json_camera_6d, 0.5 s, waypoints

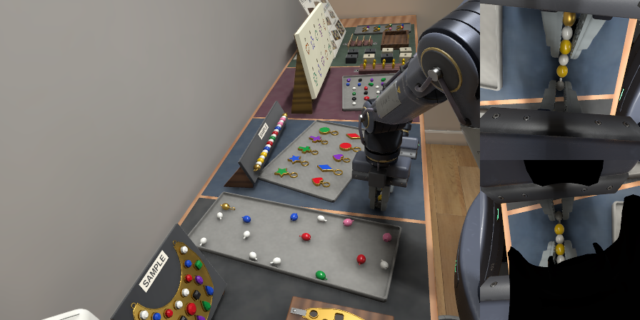R 344 63 909, -15 99 3, -87 -15 46, 15. L 313 98 866, 14 84 53, 87 15 -47, 12. Base. Camera 1440, -14 -84 -53
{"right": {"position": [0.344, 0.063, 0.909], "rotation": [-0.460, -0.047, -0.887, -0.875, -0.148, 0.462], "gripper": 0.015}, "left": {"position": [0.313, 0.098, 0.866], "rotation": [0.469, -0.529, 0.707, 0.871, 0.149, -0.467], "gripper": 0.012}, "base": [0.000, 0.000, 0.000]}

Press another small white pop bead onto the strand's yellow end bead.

{"right": {"position": [0.343, 0.064, 0.908], "rotation": [-0.460, -0.046, -0.887, -0.874, -0.148, 0.462], "gripper": 0.000}, "left": {"position": [0.319, 0.093, 0.873], "rotation": [0.470, -0.529, 0.707, 0.871, 0.149, -0.468], "gripper": 0.000}, "base": [0.000, 0.000, 0.000]}
